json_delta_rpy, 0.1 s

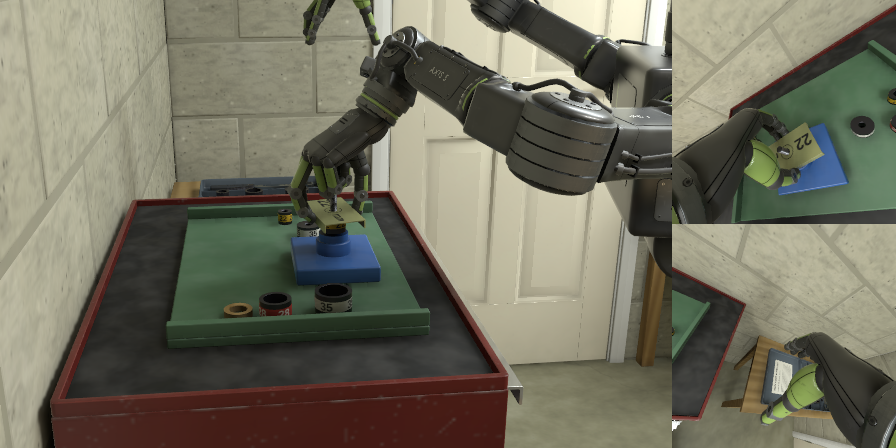R 563 -175 272, 0 0 -100, 100 0 0, 96, tips 15 -12 123, 21 106 124, 4 106 125, -13 107 122, -28 104 102. L 507 261 95, 0 -3 -100, -88 -47 2, 51, tips 15 -13 124, 24 -78 126, 7 -78 125, -10 -42 56, -22 -41 51. Base. Camera 324 1300 431, 16 -93 -32, -99 -17 0

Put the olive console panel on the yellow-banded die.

{"left": {"position": {"x": 0.2, "y": 0.3, "z": 6.8}, "rotation": {"roll": 0.7, "pitch": 0.0, "yaw": 0.0}, "grip": 0.54, "thumb": {"thumb_x": 1.0, "thumb_y": 2.2, "thumb_z": 0.0}, "index": {"index_x": 0.0, "index_y": -3.1, "index_z": 0.0}, "middle": {"middle_x": 0.0, "middle_y": -3.1, "middle_z": 0.1}}}
